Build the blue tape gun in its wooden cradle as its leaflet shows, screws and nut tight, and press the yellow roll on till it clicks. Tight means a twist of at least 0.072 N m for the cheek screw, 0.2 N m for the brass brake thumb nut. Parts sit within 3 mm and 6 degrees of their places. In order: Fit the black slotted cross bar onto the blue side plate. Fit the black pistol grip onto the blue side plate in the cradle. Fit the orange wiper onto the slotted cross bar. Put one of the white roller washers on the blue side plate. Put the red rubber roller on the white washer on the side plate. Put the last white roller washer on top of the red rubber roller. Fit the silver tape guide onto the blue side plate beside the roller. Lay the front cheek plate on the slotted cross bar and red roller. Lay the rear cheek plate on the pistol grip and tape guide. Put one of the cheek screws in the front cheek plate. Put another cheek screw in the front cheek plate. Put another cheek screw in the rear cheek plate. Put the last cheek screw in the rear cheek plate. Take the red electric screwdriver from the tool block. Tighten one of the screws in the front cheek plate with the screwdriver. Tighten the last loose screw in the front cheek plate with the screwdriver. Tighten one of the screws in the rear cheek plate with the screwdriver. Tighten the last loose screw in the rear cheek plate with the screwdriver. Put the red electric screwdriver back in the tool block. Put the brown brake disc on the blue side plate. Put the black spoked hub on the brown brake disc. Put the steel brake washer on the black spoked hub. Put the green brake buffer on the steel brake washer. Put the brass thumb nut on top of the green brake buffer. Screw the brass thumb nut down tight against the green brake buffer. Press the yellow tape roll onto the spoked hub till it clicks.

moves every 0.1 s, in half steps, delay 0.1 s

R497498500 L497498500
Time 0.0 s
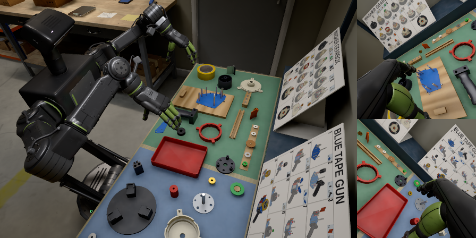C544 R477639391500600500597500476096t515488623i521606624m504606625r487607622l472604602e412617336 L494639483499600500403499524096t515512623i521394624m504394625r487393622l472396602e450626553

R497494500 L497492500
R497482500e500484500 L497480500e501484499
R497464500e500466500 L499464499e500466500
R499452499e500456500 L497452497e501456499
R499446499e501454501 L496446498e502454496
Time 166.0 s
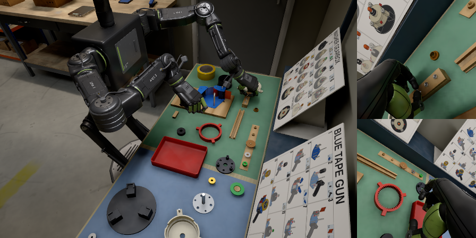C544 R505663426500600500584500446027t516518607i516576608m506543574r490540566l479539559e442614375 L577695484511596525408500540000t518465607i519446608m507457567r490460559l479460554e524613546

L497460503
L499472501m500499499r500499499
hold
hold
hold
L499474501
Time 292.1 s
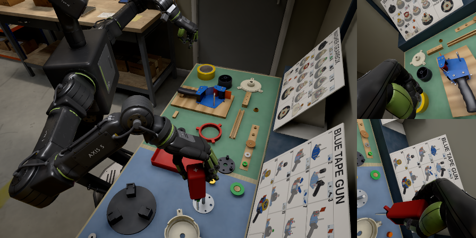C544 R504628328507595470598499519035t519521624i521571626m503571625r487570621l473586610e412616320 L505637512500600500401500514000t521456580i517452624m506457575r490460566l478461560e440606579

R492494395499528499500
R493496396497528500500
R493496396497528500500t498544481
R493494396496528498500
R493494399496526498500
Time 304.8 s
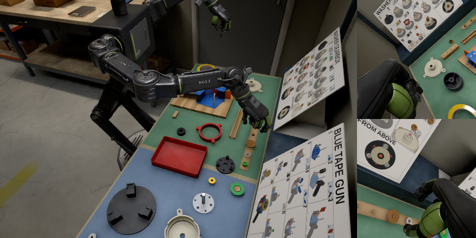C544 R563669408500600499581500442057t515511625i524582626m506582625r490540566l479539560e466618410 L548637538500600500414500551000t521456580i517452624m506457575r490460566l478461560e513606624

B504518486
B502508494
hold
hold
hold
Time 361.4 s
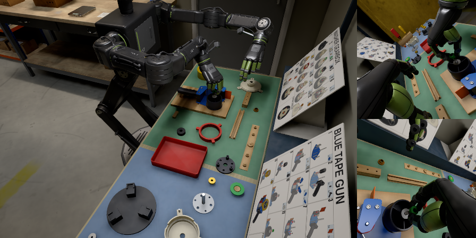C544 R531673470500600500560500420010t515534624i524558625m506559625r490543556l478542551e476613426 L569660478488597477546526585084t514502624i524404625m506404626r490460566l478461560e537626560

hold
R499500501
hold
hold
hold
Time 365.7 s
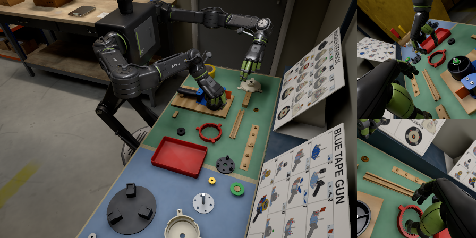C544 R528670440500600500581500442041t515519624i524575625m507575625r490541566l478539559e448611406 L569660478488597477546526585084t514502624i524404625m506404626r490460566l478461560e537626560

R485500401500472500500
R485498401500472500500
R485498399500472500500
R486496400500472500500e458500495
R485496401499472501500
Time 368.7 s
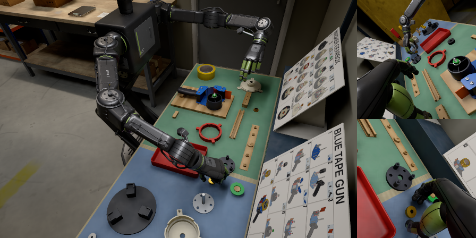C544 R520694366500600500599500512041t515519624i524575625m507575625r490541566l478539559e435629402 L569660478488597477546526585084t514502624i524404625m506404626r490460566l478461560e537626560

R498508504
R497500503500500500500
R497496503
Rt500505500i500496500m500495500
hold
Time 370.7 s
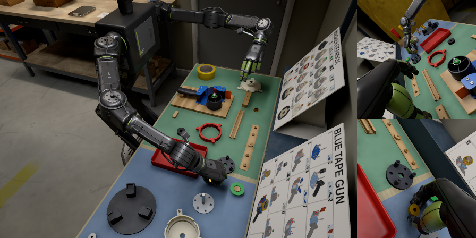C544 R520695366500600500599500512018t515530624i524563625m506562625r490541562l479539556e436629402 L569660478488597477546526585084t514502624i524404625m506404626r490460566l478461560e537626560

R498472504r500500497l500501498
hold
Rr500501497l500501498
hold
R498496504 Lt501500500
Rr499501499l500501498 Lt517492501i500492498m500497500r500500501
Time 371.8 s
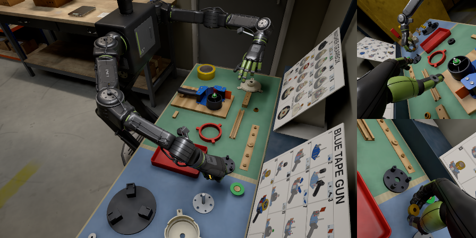C544 R520689366500600500599500512018t515530624i524563625m506562625r490542556l478542551e435627401 L569660478488597477546526585059t576442604i526368609m505368619r487433616l475451593e537626560

Lt490483487i500495495m499490491r500475487l494467488
Lt497500501i497506507m500503502r500498499l498491494
Lt497514510i491537524m499544519r501522514l500504502
Lt487527513i491570528m500590504r504572510l507538512
Lt476538507i496578514m502592464r506593474l516570492
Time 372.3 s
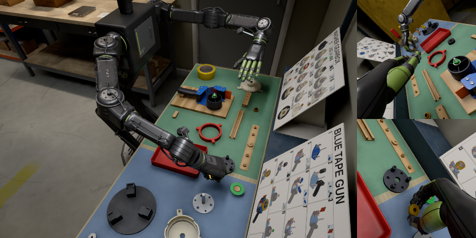C544 R520690366500600500599500512018t515530624i524563625m506562625r490542556l478542551e435627401 L569660478488597477546526585021t560404581i522372612m504365617r483367608l459386594e537626560

Lt467540495i499552501m503553452r505566452l516563467
Lm502515467r503523456l505534460
Lt488514495i500507498l506507474
Lt495504497m500501496
R498492504 L496498504500498500500t499502499r500500498l501500496
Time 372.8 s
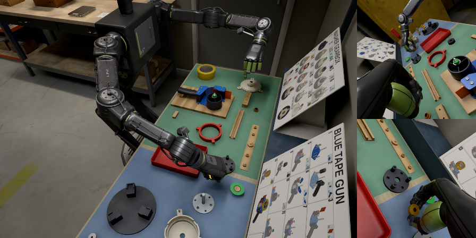C544 R520690366500600500599500512018t515530624i524563625m506562625r490542556l478542551e435627401 L569660478488597477546526585000t524453583i517448626m506456576r490460568l477462564e537626560

R498478504 L481502506496488501500t498502499
R499460501 L467506511493478504500t498502498i500502500
R498444507500498500500e501474499 L458506516490470504500t498501498
R500428518500494500500 L448508514489462502500
R502422530500488500500t499514496r500501499 L438510515487458503500
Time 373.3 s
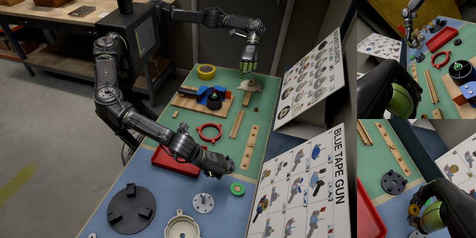C544 R520683366500600500599500512018t515530624i524563625m506562625r490542556l478542551e433624401 L563661479490595472533530590000t522456581i517452625m506456574r490460566l478462560e538631575

R505438557500484500500 L434512516486456505500
R508460581500482500500 L435510515484456503500
R506480583500482500500 L441508512486462502500e494478553
R507492571500486500500e496490501 L450506510487470501500
R507498566501486501500t502515496m500491497 L454506509490474501500
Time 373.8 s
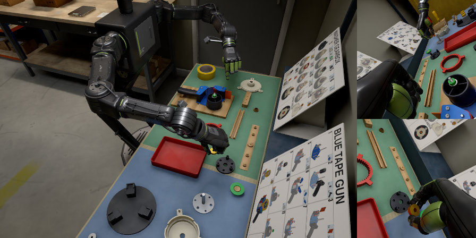C544 R522669382500600499596500527018t513530624i524563625m506562625r490543556l478542551e429619400 L548664482503591459496541591000t521456580i517453624m506456574r490460566l478462560e536632598

R509496570501486499500 L451508508490472501500e481570512
R508498581501484499500 L449508508489466499500e469608501
R509496588500482500500m499491496 L446508511488460495500e460620488
R510496598500480500500 L440508511486454494500e453616472
R511498605500480500500 L437510510486452494500e447612456
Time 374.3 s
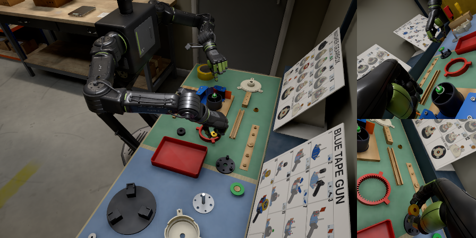C544 R524669402500600500592500540018t514530624i524563625m506562626r490543556l478542551e429617400 L535667483517587453471550582000t521456580i517453624m506456574r490460566l478462560e529651600

R513498608500478500500 L437512510486450491500e440606441
R512498610501478501500 L439522509488450489500e432598432
R512498610500478500500 L446532508489454491500e426586438
R512496610501478499500 L457540506492460491500e429568451
R512496610501478499500 L477542504496476493500e453540477
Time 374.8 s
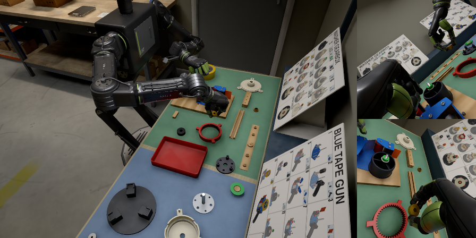C544 R527669431500600499581501558018t514530624i524563625m506562625r490543556l478542551e436616401 L520672486544579456444562555000t521456580i517453624m506456574r490460566l478462560e512678586

R512496607500478500500 L491538502e479516500
R512498604500480500500 L499522501
R510498596500482500500 L500506500500500500500
R508500581500484500500 L499500501
R504502568500486500500e543498521
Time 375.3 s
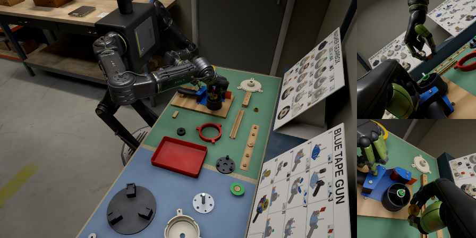C544 R531669461500600499567501574018t514530624i524563625m506562625r490543556l478542551e451616407 L517680486551576460440565547000t521456580i517453624m506456574r490460566l478462560e506684584

R503508551501490499500e529500514
R504510534501492499500e521504511
R502508517
hold
hold
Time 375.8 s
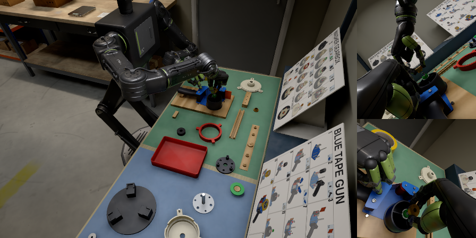C544 R532672471500600500562500579018t514530624i524563625m506562625r490543556l478542551e456616410 L517680486551576460440565548000t521456580i517453624m506456574r490460566l478462560e506684584

hold
Rt503515496i499493498
hold
R497500500 L500498500
Rt501514496
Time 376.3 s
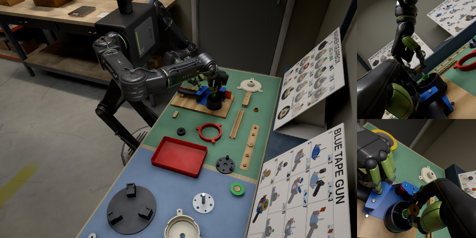C544 R532671471500600500562500579018t515530624i524563625m506562625r490543556l478542551e456616409 L517680486551576460440565548000t521456580i517453624m506456574r490460566l478462560e506684584

hold
L500498503
hold
hold
R500500503
R500502500
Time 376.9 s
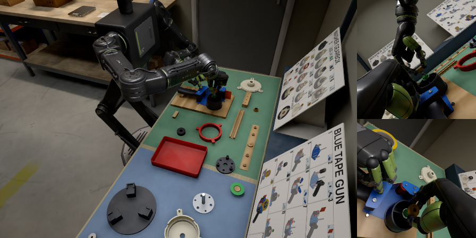C544 R532672471500600500562500579018t515530624i524563625m506562625r490543556l478542551e456616409 L517680486551576460440565548000t521456580i517453624m506456574r490460566l478462560e506684584

R500504500
R500504500
R499504501
R499506501
hold
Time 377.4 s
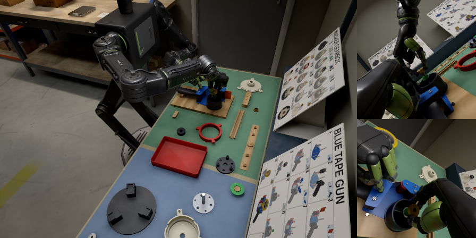C544 R532673470500600500562500579018t515530624i524563625m506562625r490543556l478542551e456617409 L517680486551576460440565548000t521456580i517453624m506456574r490460566l478462560e506684584

hold
Rt499514496m500492497 L499500501
R498498504t499512496i499494498m500493497 L497504503
R498500504t500511497 L496510504
R499500501i499495498m500494497 L496512504
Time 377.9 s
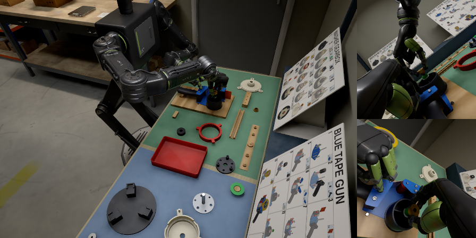C544 R532674470500600500562500579018t514530624i524563625m506562625r490543556l478542551e456617409 L517680486551576460440565548000t521456580i517453624m506456574r490460566l478462560e505684584

R499500501t501511497i499496499 L498512504
R499500501m500494498 L500508503
R499500501t501510497 L499508501
L499512501
L500514503
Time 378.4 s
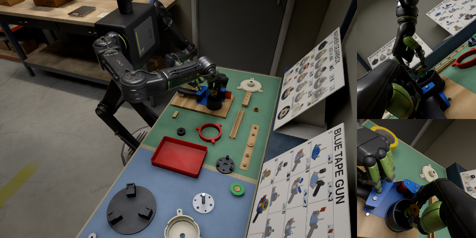C544 R532675470500600500562500579018t514530624i524563625m506562625r490543556l478542551e456618409 L516683486551576459441565547000t521456580i517452625m506456574r490460566l478462560e504685586

hold
R499500501500504500500
R500500500500528500500 L503512500
R500498500500552500500
R500498500500566500500t501511497m500493497
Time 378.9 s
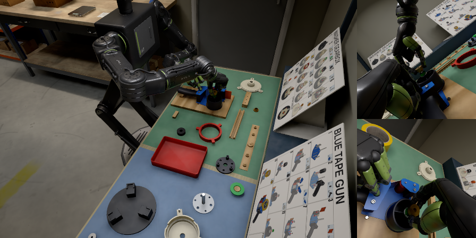C544 R532675470500600500572500569018t514530624i524563625m506562625r490543556l478542551e456617409 L516683486551576459441566547000t521456580i517451625m506456574r490460566l478462560e504685586

R499498501500570500500
R499498501500572500500t502513497i499494498 Li500502499
R501498501499578499500m499492497
R501498501499586499500
R501498501500592500500 Li500500501
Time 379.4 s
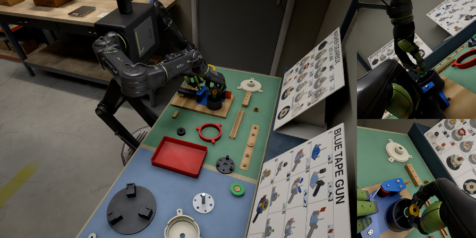C544 R532675470500600500600500508018t514530624i524563625m506562625r490543556l478542551e457613410 L516683486551576459441566547000t521456580i517452625m506456574r490460566l478462560e504685586

R501496501500598500500
R501496501499602499500 Li500502499
R501498501499602499500e573504567
R501498501499602499500
R501496501500600500500e561480574 Li501504499
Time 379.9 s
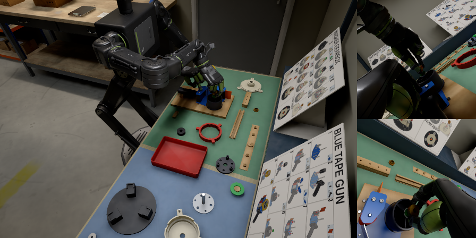C544 R532675470500600500566500425018t514529624i524562625m506561625r490543556l478542551e473615423 L516683486551576459441565547000t521456580i517450625m506456574r490460566l478462560e504685586

R500496500500586500500e547456568
R500496500499566501500e532468551
R500496500499540501500 Li500505498
R500496500500516500500
Li501505498
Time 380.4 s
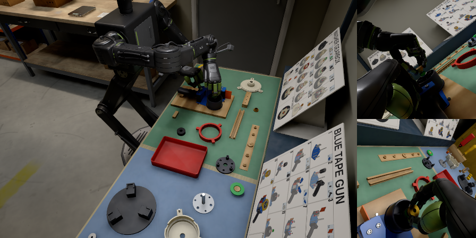C544 R532675471500600499512499401018t514529624i524562625m506562625r490543556l478542551e484610437 L516683486551575459441566547000t521456580i517450625m506456574r490460566l478462560e504685586

hold
Rt503514496 Li501506498
hold
hold
Rt502512497i499496499m500494497 Li501505498
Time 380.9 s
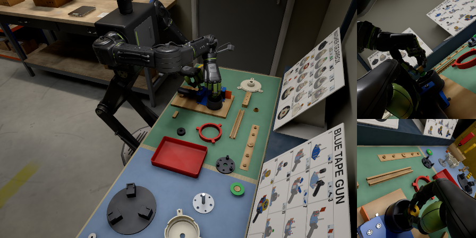C544 R532675470500600500512500401018t514529624i524562625m506562625r490543556l478542551e484610437 L516683486551575459441566547000t521456580i517450625m506456574r490460566l478462560e504685586

Rt501504499i500498500m500498499
Rt500499500i500501500m500501500
Rt500497500i500503500m500503500 Li500504499
R497498500t500495500i500505500m500505500
Rt501494500i500506500m500508500r500499502l500499501 Li501505498
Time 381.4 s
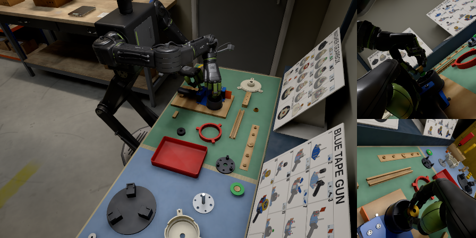C544 R532675470500600500512500401023t514527625i524565625m506564625r490543556l478542551e484610437 L516683486551575459441566547000t521456580i517450625m506456574r490460566l478462560e504685586

Rt501497500m500505500r500498506l501498505 Li501508497
Rr500499504l500499504 Li501509497
R499500501500496500500r500499507l501499506
R500498500500472500500e489480488
R500496500500444500500r500499504l501499504e479458479
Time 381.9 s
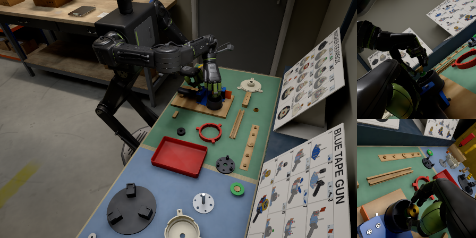C544 R532675471500600500516500401033t515523624i524570625m506570625r490540563l479539557e484610437 L517683486551575459441566547000t521456580i517451625m506456574r490460566l478462560e504685586

R497496500501418501500r500500502 Li501508497
R497498500501400501500l500500501
R499498499501392501500
R499498499500390500500
R497498500500392500500e426502435
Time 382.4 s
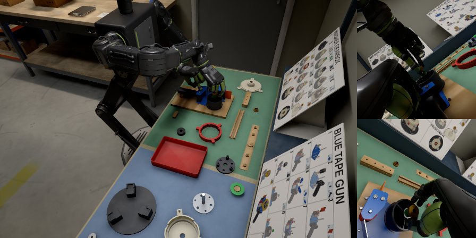C544 R532675470499600500585501447033t515523624i524570625m506570625r490540566l479539560e472604424 L517683486551575459441566547000t521456580i517452625m506456574r490460566l478462560e504685586

R499498501500394500500
R499498501501408501500
R500500500503424500500e464496478
R500498500503432500500
R500498500501434501500
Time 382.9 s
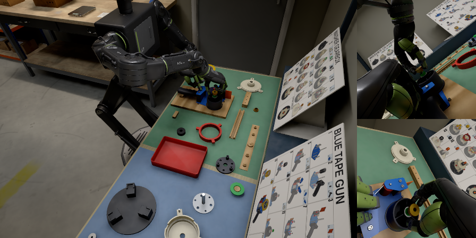C544 R532675470499600499595501530033t515523624i524570625m506570625r490540566l479539560e458604412 L517683486551575459441566547000t521456580i517452625m506456574r490460566l478462560e504684586

R500498500500438500500
R501498501501438499500e496544490
R501498501500436500500e503570492
R499500501500428500500e516590500
R499500501501418501500e532586517
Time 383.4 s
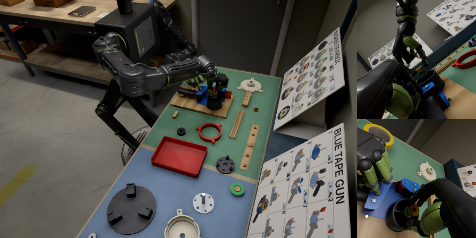C544 R532674470500600499562501579033t515523624i524570625m506570625r490540566l479539560e456612410 L517683486551575459441566547000t521456580i517452624m506456574r490460566l478462560e504685586

R499500501501408501500
R499498501500398500500
R498498504500400500500 Li501507497
R500498503499418501500
R500498500499444501500t500506500i500497501m500495500e542490541
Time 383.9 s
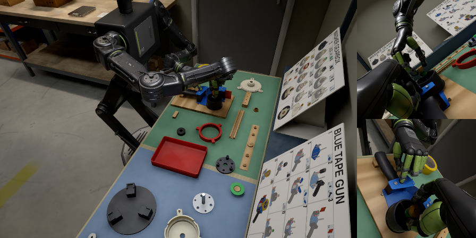C544 R532675470500600501480499598033t515523624i524570625m506570625r490540566l479539560e469626420 L517683486551575459441566547000t521456580i517452625m506456574r490460566l478462560e504684586

R499498501497474500500 Li502509497
Rt500505500i500495500m500495500
Ri500493500m500495500
R500498500500500500500t500500499i500494500m500495500 Li500508497
Ri500494500m500499500
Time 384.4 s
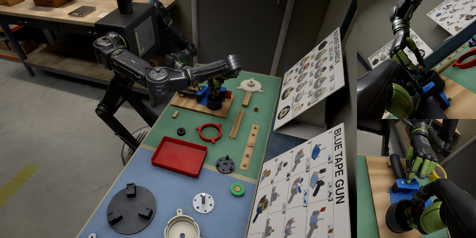C544 R532675470500600500463500593021t515527625i524563626m506564626r490540566l479539560e475625425 L517683486551575459441566547000t521456580i518452625m506456574r490460566l478462560e504685586

Rt500502499i500498499m500498499 Li501508497
Rt501508499i499497499m500496498r500500499l500500499
Rt501512498i499495498m500494497r500500497l501500497
hold
R500498500500514500500m500494498r500500497l501501497
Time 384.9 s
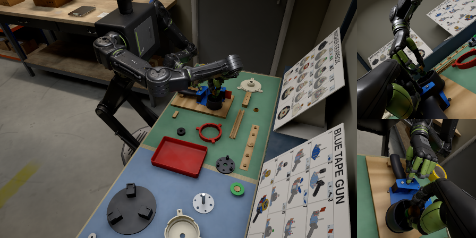C544 R532675470500600500463500593019t515529624i524561626m506563625r490540564l479539558e475625425 L517683486551575459441566547000t521456580i518452625m506456574r490460566l478462560e504685586

R499500501500542500500r500500497
R499500501499570499500i499494498m500493497l500500498
R500500500499594499500m500493498r500500497l500500498e433492442
R500500500500602497500l500500498
R499500499500594497500t501512497m499492497r500501497l500501498e440468457 Li500508497
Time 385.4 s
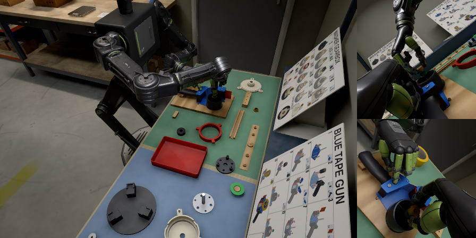C544 R532675471500600499520501598018t515529624i525561625m507563626r490540560l479540554e465625416 L517683486551575459441566547000t521456580i518452625m506456574r490460566l478462560e504685586

R500500497500586497500t501514496i498493498m499491496l500501498
R500500497500580500500r500501498e473456484
R500500497500574500500r500501498l500501499
R499500499499572499500l500501499e490490495
R499500499499574499500r499501499
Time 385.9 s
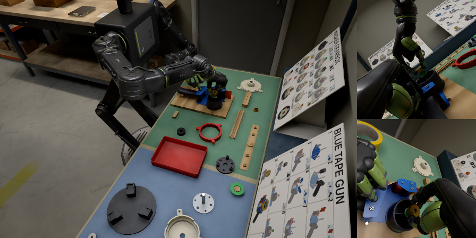C544 R532675471500600500585500552018t515530624i524561626m506563626r490542556l478541551e455615409 L517683486551575459441566547000t521456580i517452624m506456574r490460566l478462560e504685586

R500500497499578499500
R500498497499580499500
R500498497499590499500
R500498497497602500500
R500498500497610500500e576500555
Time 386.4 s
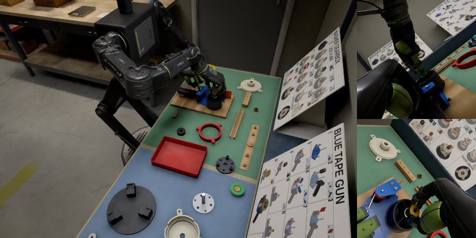C544 R532675471500600501599500484018t516530624i524561626m506563625r490542556l478542551e460616412 L517683486551575459441566547000t521456580i517452624m506456574r490460566l478462560e504685586

R500498500499612499500 Le501498501
R499498499499612499500e575498575
R497498500500610500500e566468578
R497496500499592501500e552444574 Li501507497
R497496500497572500500e535456557
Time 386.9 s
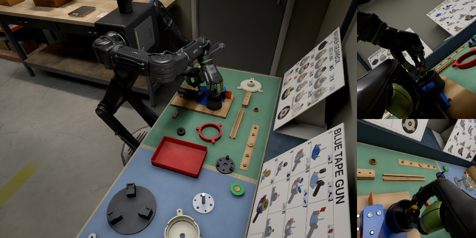C544 R532675470500600501537501407018t516529624i524560625m506563625r490542556l478542551e479614430 L517683486551575459441566547000t521456580i517453624m506456574r490460566l478462560e504684586

R497496500499542499500t499512497i499495498m500493498r500501500 Li500506498
R497496500500516500500t499509498i499496499m500494498 Li501507497
hold
Rt500510497 Li500505498
Rt500512497i499495498m500493497
Rt500510497m500494497
